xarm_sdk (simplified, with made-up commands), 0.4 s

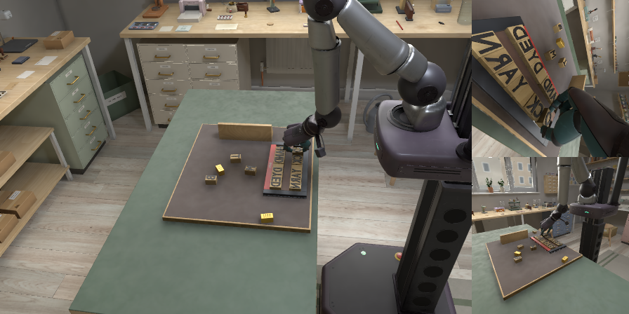R 379 -104 61, -11 -50 -86, 99 1 -14, 18, tips 15 25 124, 15 71 125, 7 45 62, -10 42 56, -22 41 51. Base. Camera 336 1000 901, 18 -77 -62, -98 -18 -7
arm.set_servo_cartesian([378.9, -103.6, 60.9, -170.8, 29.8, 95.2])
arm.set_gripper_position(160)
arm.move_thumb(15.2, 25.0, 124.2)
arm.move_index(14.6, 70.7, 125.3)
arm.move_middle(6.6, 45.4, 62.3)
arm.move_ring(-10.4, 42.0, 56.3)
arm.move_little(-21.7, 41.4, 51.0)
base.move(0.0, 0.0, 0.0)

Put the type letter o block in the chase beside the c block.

arm.set_servo_cartesian([378.4, -101.0, 53.0, -177.2, 30.3, 92.0])
arm.set_gripper_position(30)
arm.move_thumb(15.2, 38.0, 121.2)
arm.move_index(17.6, 55.7, 121.3)
arm.move_middle(6.6, 45.4, 62.2)
arm.move_ring(-10.6, 42.3, 56.0)
arm.move_little(-21.3, 41.4, 50.9)
base.move(-0.1, -0.1, 0.0)
